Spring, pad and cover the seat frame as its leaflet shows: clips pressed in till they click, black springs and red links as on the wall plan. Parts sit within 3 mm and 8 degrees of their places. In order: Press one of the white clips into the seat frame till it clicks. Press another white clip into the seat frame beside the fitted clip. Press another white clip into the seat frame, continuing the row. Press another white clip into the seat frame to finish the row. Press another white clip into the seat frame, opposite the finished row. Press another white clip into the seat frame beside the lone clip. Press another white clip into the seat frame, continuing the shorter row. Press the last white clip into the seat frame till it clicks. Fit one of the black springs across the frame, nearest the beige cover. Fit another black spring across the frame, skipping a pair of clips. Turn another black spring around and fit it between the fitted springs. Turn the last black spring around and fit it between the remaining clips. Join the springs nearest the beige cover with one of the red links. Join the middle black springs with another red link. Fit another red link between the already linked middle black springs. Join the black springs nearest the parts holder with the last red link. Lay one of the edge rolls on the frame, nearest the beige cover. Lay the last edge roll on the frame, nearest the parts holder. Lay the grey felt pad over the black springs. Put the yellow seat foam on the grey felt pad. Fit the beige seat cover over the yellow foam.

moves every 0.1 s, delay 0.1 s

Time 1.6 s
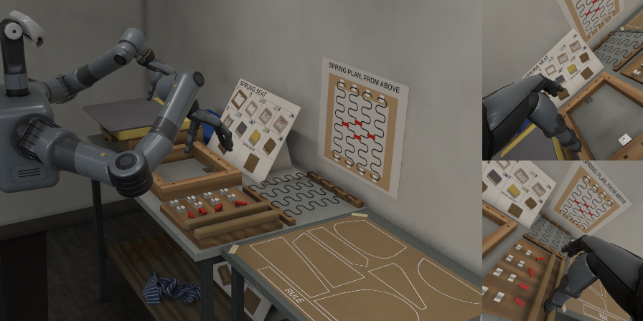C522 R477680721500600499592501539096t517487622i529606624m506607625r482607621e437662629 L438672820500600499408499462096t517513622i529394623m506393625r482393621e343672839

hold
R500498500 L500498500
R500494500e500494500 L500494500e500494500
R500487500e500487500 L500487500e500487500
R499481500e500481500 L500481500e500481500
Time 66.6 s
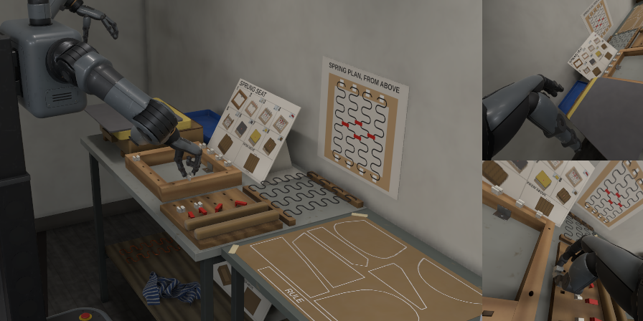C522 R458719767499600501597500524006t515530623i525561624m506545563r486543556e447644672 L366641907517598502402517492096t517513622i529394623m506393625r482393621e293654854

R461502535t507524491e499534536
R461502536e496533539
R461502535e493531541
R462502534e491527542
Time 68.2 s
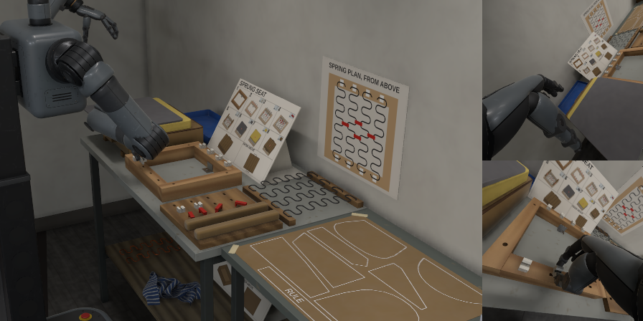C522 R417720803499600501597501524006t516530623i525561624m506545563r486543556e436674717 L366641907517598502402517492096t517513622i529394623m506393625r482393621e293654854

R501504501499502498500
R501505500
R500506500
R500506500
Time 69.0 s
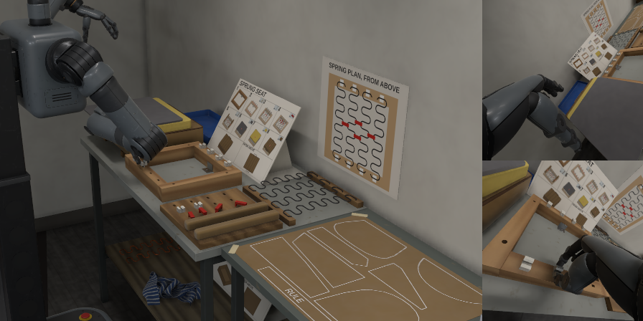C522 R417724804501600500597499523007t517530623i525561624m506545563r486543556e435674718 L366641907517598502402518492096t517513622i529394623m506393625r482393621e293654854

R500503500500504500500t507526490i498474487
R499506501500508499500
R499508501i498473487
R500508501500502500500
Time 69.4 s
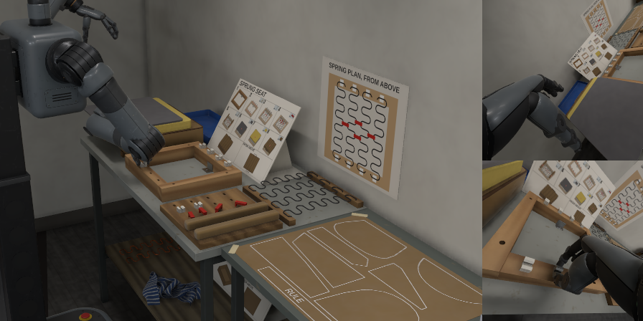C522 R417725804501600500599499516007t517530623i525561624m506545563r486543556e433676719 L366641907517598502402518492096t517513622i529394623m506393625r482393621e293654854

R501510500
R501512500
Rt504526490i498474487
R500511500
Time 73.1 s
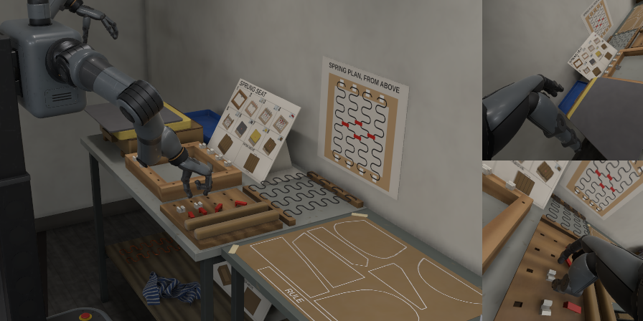C522 R469726739500600501597500524019t517522624i526571625m506543575r487540567e440627657 L366641907517598502402518492096t517513622i529394623m506393625r482393621e293654854

R500516500t500504500i500495500
R499513500t500504500i500495500
R500508500t500504500i500494500
R500504500t500504500i500497500
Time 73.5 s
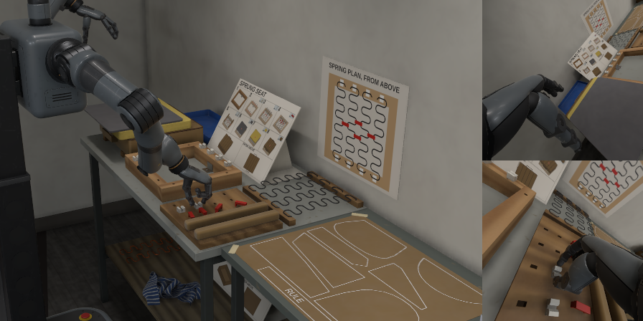C522 R469732739499600501597500524010t517527624i525564625m506543575r487540567e440632659 L366641907517598502402517492096t517513622i529394623m506393625r482393621e293654854

R500502500t501509498i499491497m500500499r500500499
Rt502519494i498482492m500500497r500500497
Rt503526490i498474488
Rt504525490m500500497r500500497
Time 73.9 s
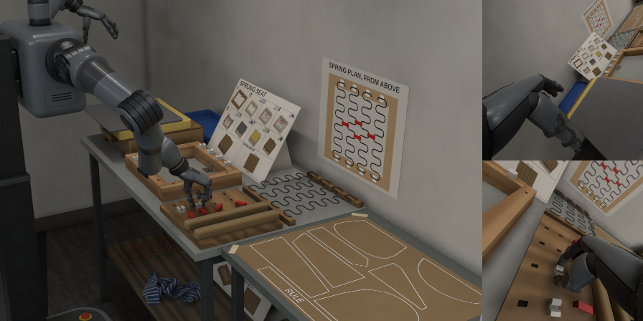C522 R469733739499600501597500524006t516530623i525561625m506544574r487540566e440633659 L366641907517598502402518492096t517513622i529394623m506393625r482393621e293654854

Rt506526490i498474488m500500497r500500497
R500498500m500500497r500500497
R500488499m500500497r500500497
R499475501
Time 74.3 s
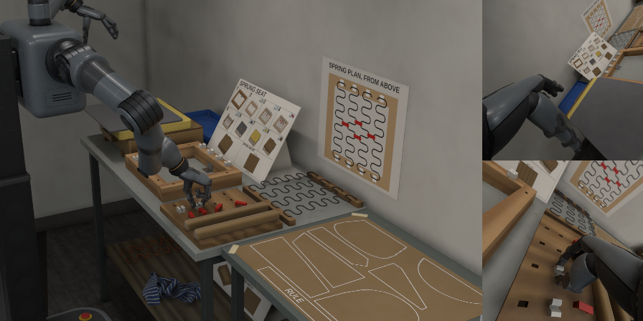C522 R469733739499600501597500524005t514531623i525561625m506544570r487540562e440633659 L366641907517598502402518492096t517513622i529394623m506393625r482393621e293654854

R492466508m500500497r500501497e504478498
R485464518
R475478529t508525491m500500497r500501498
R468493537500499501500
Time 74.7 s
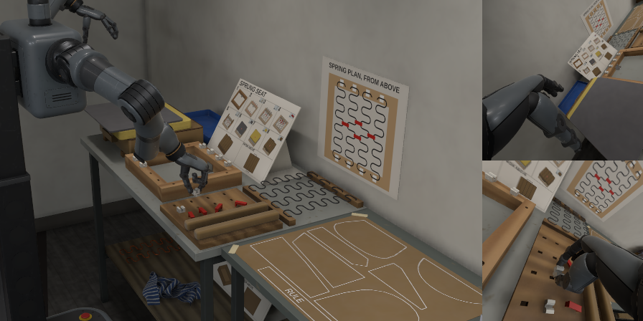C522 R465720743500600501597500524005t514531623i525561625m506544567r487541558e441626658 L366641907517598502402518492096t517513622i529394623m506393625r482393621e293654854

R466501541m500501498r500501499
R466502541e506547530
R465503541e505546535
R464502542e502544540
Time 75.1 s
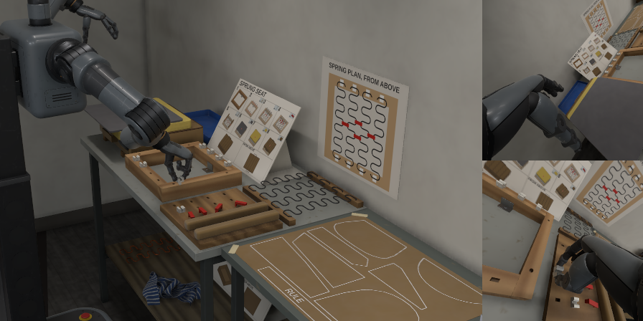C522 R451719759499600501597501525006t515531623i525561625m506544564r487542557e444643667 L366641907517598502402517492096t517513622i529394623m506393625r482393621e293654854

R465502541e499541542
R466502539500499500500e496537543
R469502535e494531541
R473501531t508526490m500500499e493524538
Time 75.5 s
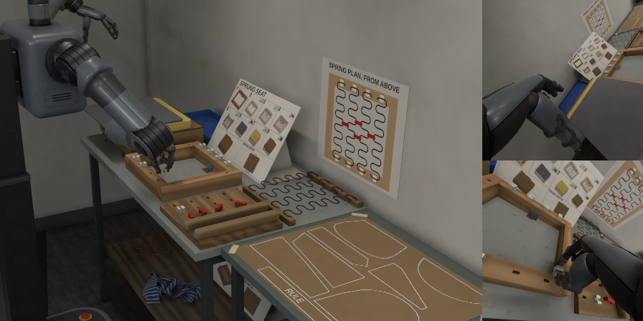C522 R436720777499600501597501525006t515531623i525561625m506545564r487542557e443661685 L366641907517598502402517492096t517513622i529394623m506393625r482393621e293655854

R478501526e493518531
R483501520e493513524
R490501511
hold
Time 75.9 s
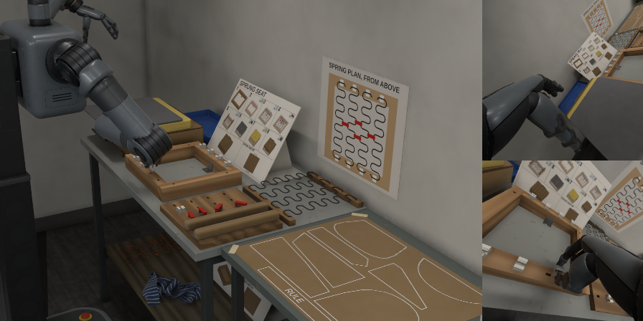C522 R426720788499600501597501525006t515531623i525561625m506545563r487542557e440669699 L366641907517598502402517492096t517513622i529394623m506393625r482393621e293655854

hold
hold
hold
hold
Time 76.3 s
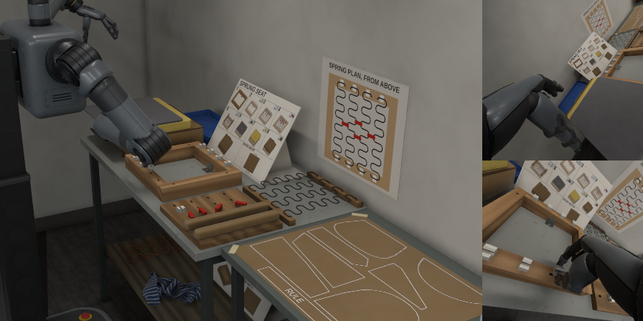C522 R425720789499600501597501525006t515531623i525561625m506545563r487542557e440670700 L366641907517598502402517492096t517513622i529394623m506393625r482393621e293655854

R501500500
hold
Rt509526490
R500500500
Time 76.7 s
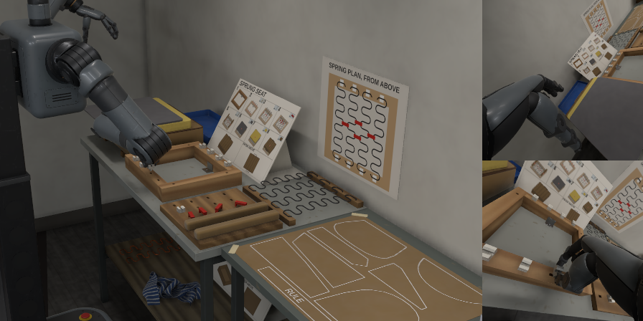C522 R425720789499600501597501525006t515531623i525561625m506545563r487542557e440670700 L366641907517598502402518492096t517513622i529394623m506393625r482393621e293655854

hold
hold
R499502501499502499500
R499504502498504498500
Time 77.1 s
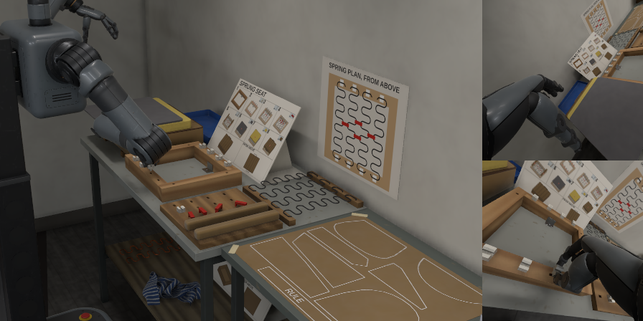C522 R425720789499600501597501525006t518530623i525561625m506545563r487542557e440670700 L366641907517598502402518492096t517513622i529394623m506393625r482393621e293655854

R499505502499504498500
R500506501
R500506500500500500500
R500504499
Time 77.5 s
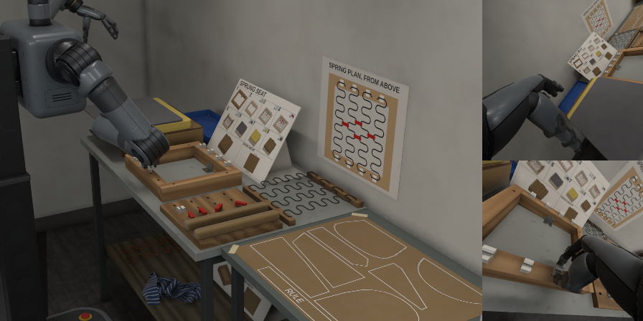C522 R425723790501600500598499521006t518530623i525561625m506545563r487542557e438672702 L366641907517598502402518492096t517513622i529394623m506393625r482393621e293654854

R500504499
hold
hold
R500501500
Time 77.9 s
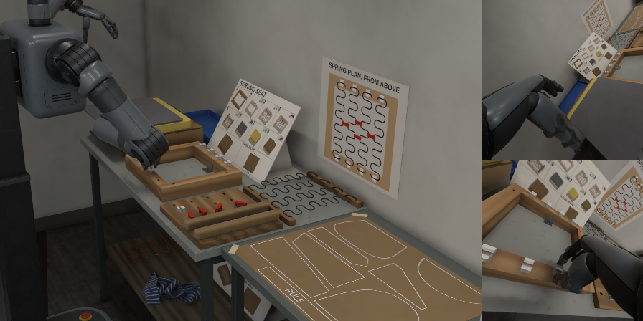C522 R425723790501600500598499521006t518530623i525561625m506545563r487542557e438672702 L366641907517598502402518492096t517513622i529394623m506393625r482393621e293654854

R500499499t505526490
R500498499500496499500
R500498498500493498500
R500500499500494499500
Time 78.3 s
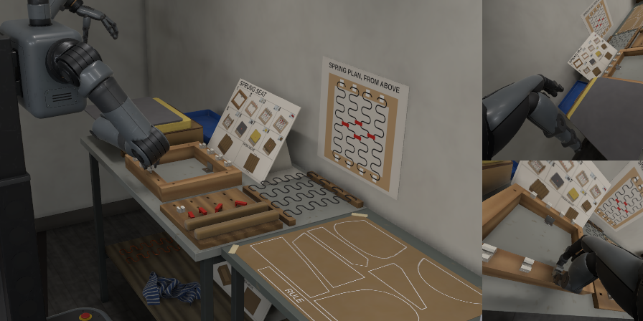C522 R425722790501600500597499523006t517530623i525561625m506545563r487542557e439671702 L366641907517598502402517492096t517513622i529394623m506393625r482393621e293655854

R500503500
R500504500
R500504500
hold
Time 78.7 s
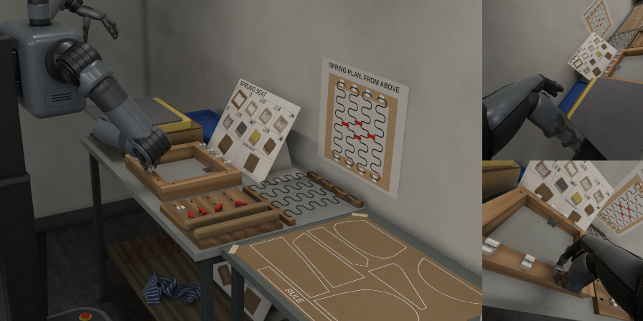C522 R425723789502600500596498529006t517530623i525561625m506545563r487542557e439671701 L366641907517598502402518492096t517513622i529394623m506393625r482393621e293655854

hold
hold
R500503500501507500500t506528489i498472486e496504506
R499506501501514500500
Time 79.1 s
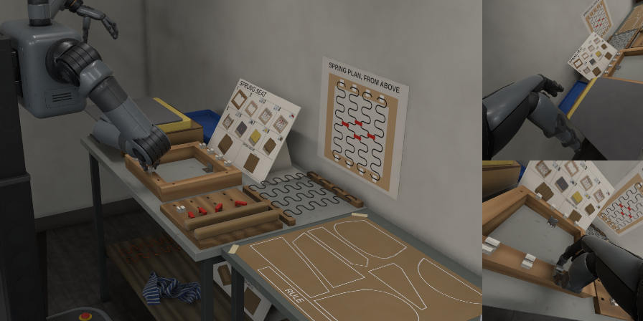C522 R425724789502600500596498527006t517530623i525561625m506545563r487542557e439671701 L366641907517598502402518492096t517513622i529394623m506393625r482393621e293655854

R499508501500510500500
R500509501500504500500
R500510500
R500511500
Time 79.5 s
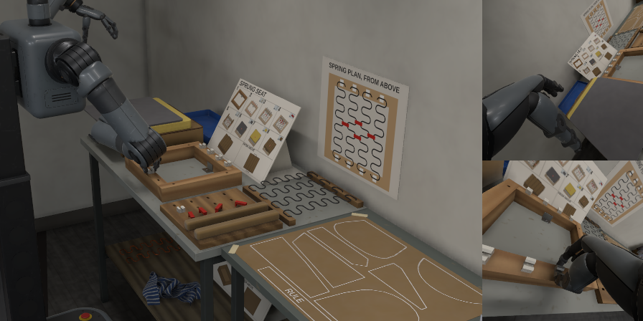C522 R425726790502600501599497515006t515531623i525561624m506545563r487542557e436674703 L366641907518598502402518492096t517513622i529394623m506393625r482393621e293654854

R500511500t505528489
hold
hold
hold
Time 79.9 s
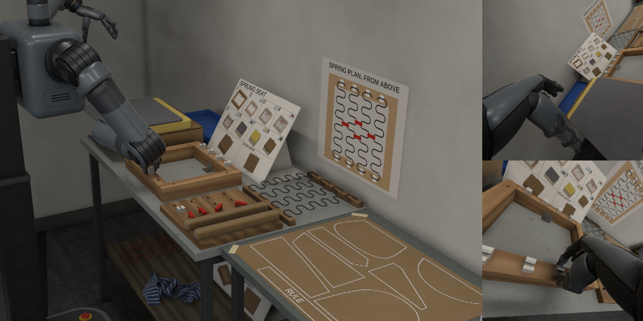C522 R425726790503600501599497514005t513531623i525561624m506545563r487542557e436674703 L366641907518598502402518492096t517513622i529394623m506393625r482393621e293655854

R500504500t505521493i498479491
R500499500t502507498i500492498
R500498500t500499500i500501500
R500497500t500499500
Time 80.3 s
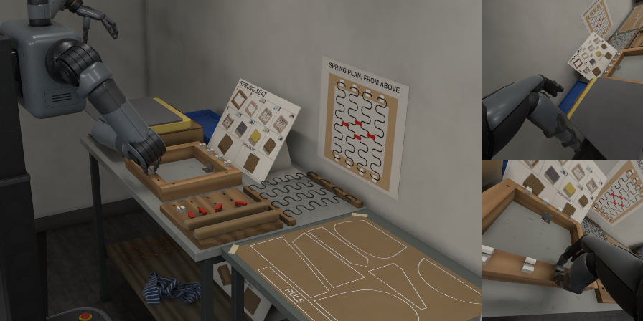C522 R425726790502600500599498515007t513530623i525562625m506545563r487542557e436674703 L366641907517598502402517492096t517513622i529394623m506393625r482393621e293655854

R501487497500499500500t500499500i500501500e505495498
R504477492t500499500i500501500e509491493
R511480478500499500500t500494500i500505500m500500502r500499501e511486476
R519489463500498500500t502492500i501508500m500500506r500499505e511479458
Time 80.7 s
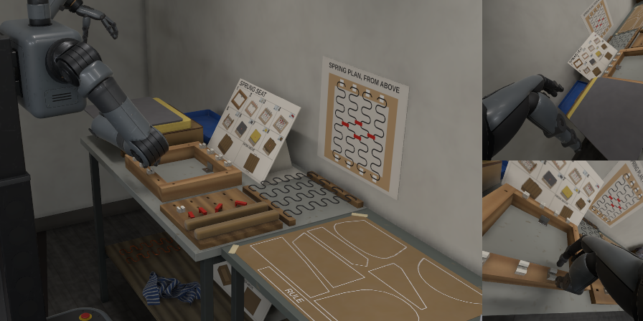C522 R426719788502600501599498516009t513528623i525564625m506545563r487542557e438672702 L366641907518598502402518492096t517513622i529394623m506393625r482393621e293654854

R524496454500498501500t503493500m500498507r500498506e510471447
R525498452500498501500m500499507r500499506e506464446
R525500451500498501500i500502500m500500506r500499505e503457446
R525500451500498501500t501499501e500451449
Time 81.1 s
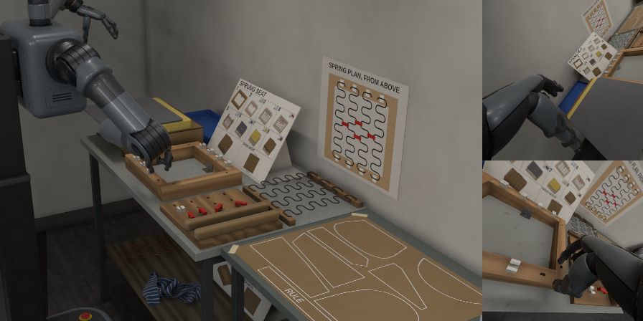C522 R437717768501600501598499519020t516521623i526571625m506543571r487540564e442660681 L366641907517598502402518492096t517513622i529394623m506393625r482393621e293654854

R525500452500498500500t501500501r500500502e497447454
R525500452500498500500e494443461
R525500452500498501500
R523500455
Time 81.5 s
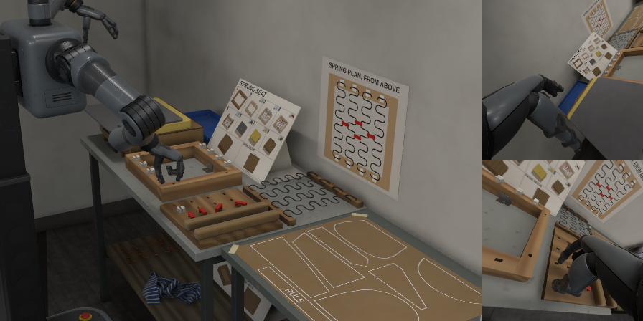C522 R447718747500600501598500522021t517521624i526572625m506544574r487540566e441637661 L366641907517598502402518492096t517513622i529394623m506393625r482393621e293654854

R520505462500499500500
R515511470500499500500
R509516483500499500500
R505517493
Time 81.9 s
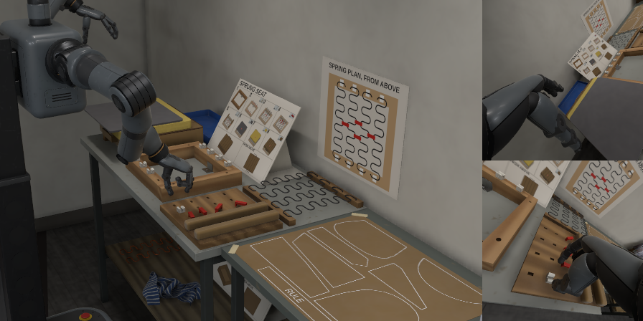C522 R455721732500600501597500524021t517521624i526572625m506544574r487540566e437619654 L366641907518598502402518492096t517513622i529394623m506393625r482393621e293654854

R502512498
hold
R499500500
hold
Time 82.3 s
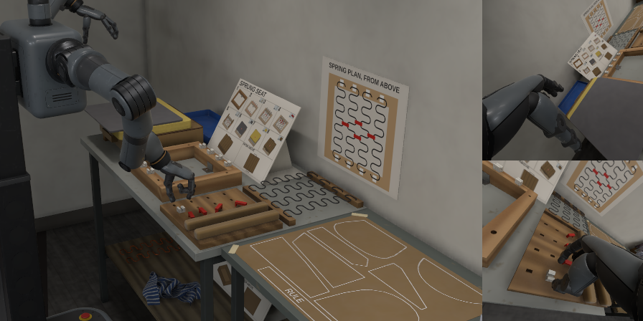C522 R456725731500600501597500524021t517521624i526572625m506544574r487540566e436622653 L366641907517598502402517492096t517513622i529394623m506393625r482393621e293654854

hold
hold
R500507500t500506500i500496500
R500513500
R500516500t500506500i500496500
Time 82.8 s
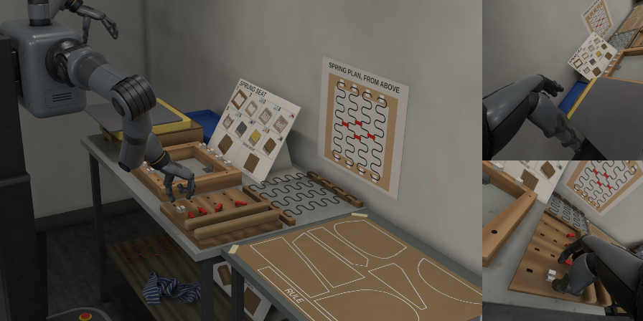C522 R456726731500600501597500524019t517522624i526571625m506544574r487540566e436623654 L366641907517598502402518492096t517513622i529394623m506393625r482393621e293654854

R500515500t500505500i500496500
R500512500t500504500i500496500
R500508500500500501500t500505500i500496500
R499505500t500505500i500495500
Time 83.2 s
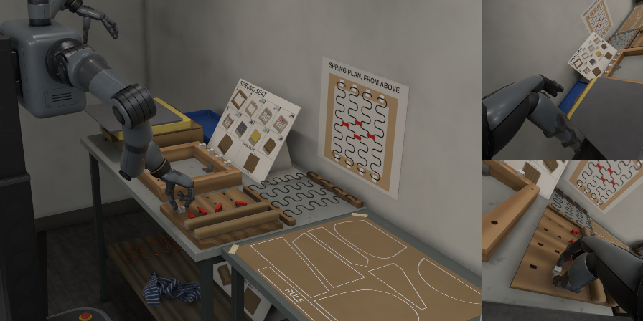C522 R456732731500600501597500524009t517529624i525566625m506544574r487540566e436628654 L366641907517598502402518492096t517513622i529394623m506393625r482393621e293654854

Rt501505499i500496499
Rt502514495i499486495m500500498r500500498
Rt503523491i498477490m500500497r500500497
Rt504526490i498475489m500500497
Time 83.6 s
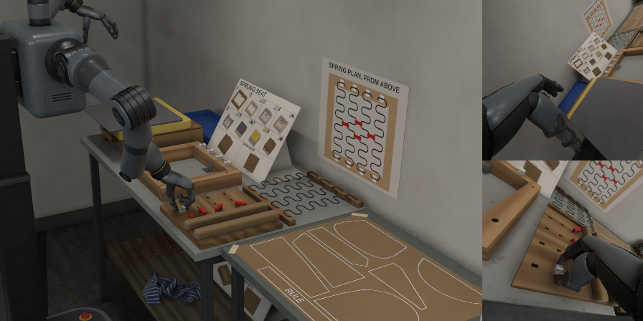C522 R455733731499600501597501524006t516532623i525564625m506544573r487540565e436629654 L366641907517598502402518492096t517513622i529394623m506393625r482393621e293654854

Rt505526490i498475489m500500497r500500497
R500498500i498475489m500500497r500500497
R500489500m500500497
R500478501m500500497r500500497
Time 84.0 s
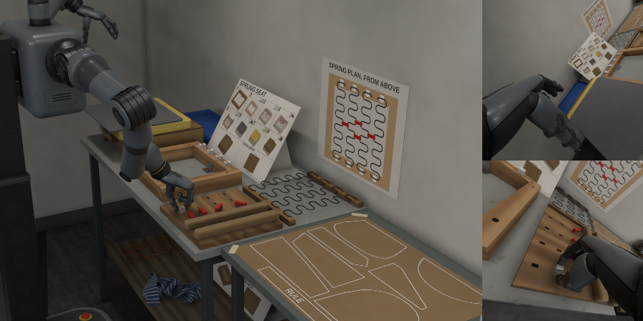C522 R455733731499600501597501524004t514533623i525563624m506544570r487540562e436629654 L366641907517598502402518492096t517513622i529394623m506393625r482393621e293655854

R497469507e504478500
R492466516t508525490m500500497r500501497
R486477529
R480491540500499500500
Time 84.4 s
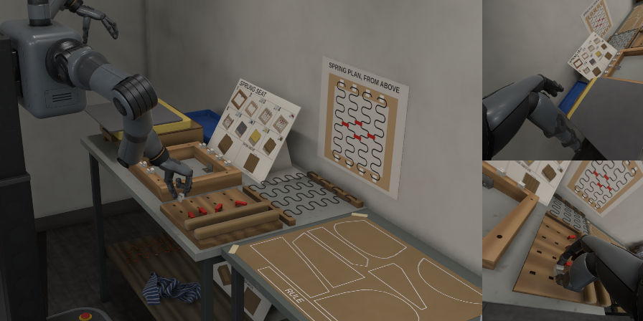C522 R454721735499600501597501524004t514533623i525563624m506544566r487540559e437621654 L366641907517598502402518492096t517513622i529394623m506393625r482393621e293655854

R478499544m500501498r500501499
R478502544
R478503544e508549533
R479503542e506544536
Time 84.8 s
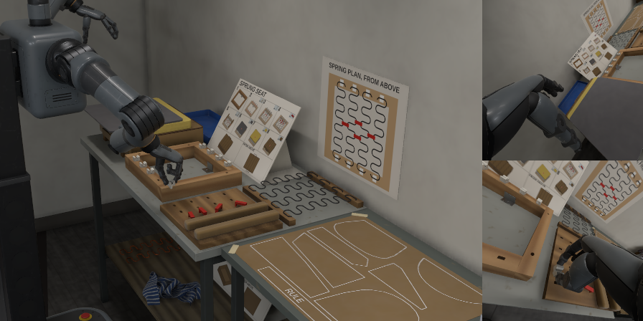C522 R445719752499600501597501525005t514533623i525563624m506545564r487542557e441640662 L366641907517598502402517492096t517513622i529394623m506393625r482393621e293655854

R481502539500499500500e503537535
R483502533e501530531
R486501527e500523527
R489501520e499517521
